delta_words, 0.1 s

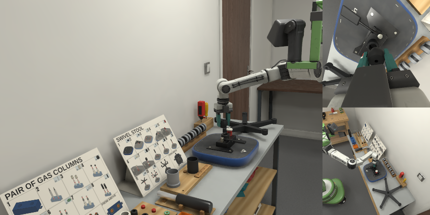R 326 541 1605, 0 100 0, -98 0 -19, 45. Base. Camera 729, -2 25 97, 100 6 0

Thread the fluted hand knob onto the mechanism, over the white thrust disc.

R right 45 down 8 away 25 ccw 5 close 10 B500500500
